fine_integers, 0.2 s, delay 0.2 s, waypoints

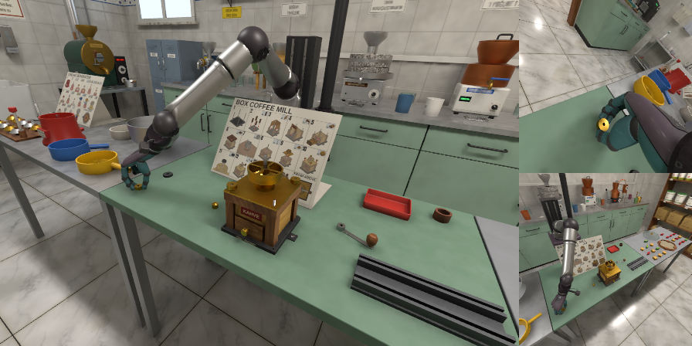R 677 -218 16, 0 0 -100, 49 -87 0, 18, tips 16 31 124, 24 64 125, 7 64 125, -10 41 59, -20 39 54. Base. Camera 1068 461 419, -78 -44 -45, -51 86 4
67722,-21785,1586,30374,7982,3,1798,1556,3100,12420,2411,6430,12528,660,6365,12501,-962,4094,5858,-2028,3859,5396,0,0,0

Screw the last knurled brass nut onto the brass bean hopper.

67719,-21787,3083,30377,7982,2,346,1630,3801,12226,2350,6076,12443,649,5996,12357,-979,4114,5813,-1967,3852,5436,0,11,-1
